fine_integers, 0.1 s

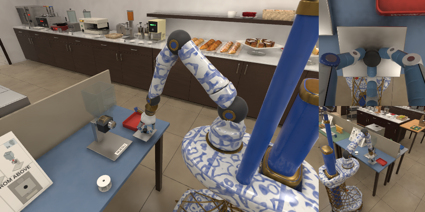R 509 19 61, 25 1 -97, -39 -91 -11, 25, tips 0 -21 146, 18 11 146, -17 10 146. Base. Camera -39 641 761, 49 -69 -54, -81 -58 0
50869,1913,6104,-29865,6357,-3823,2468,0,-2053,14642,1803,1065,14644,-1693,977,14610,0,0,0

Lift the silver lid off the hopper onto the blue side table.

50913,1733,3997,-29826,6352,-3905,998,0,-1276,14344,785,427,14157,-726,488,14183,0,-4,0
